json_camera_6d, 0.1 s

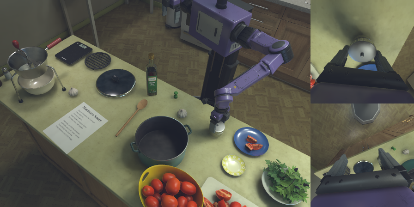R 88 -503 1463, -1 66 75, 62 59 -52, 94. L 324 113 1308, 5 70 71, 71 -52 47, 78. Base. Camera 1116, 1 -66 -75
{"right": {"position": [0.088, -0.503, 1.463], "rotation": [0.785, -0.460, 0.414, 0.619, 0.591, -0.517], "gripper": 0.094}, "left": {"position": [0.324, 0.113, 1.308], "rotation": [-0.701, -0.485, 0.523, 0.712, -0.522, 0.470], "gripper": 0.078}, "base": [0.000, 0.000, 0.000]}

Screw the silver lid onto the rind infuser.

{"right": {"position": [0.087, -0.503, 1.464], "rotation": [0.785, -0.460, 0.415, 0.619, 0.591, -0.517], "gripper": 0.094}, "left": {"position": [0.322, 0.116, 1.313], "rotation": [-0.695, -0.432, 0.575, 0.712, -0.522, 0.469], "gripper": 0.068}, "base": [0.000, 0.000, 0.000]}
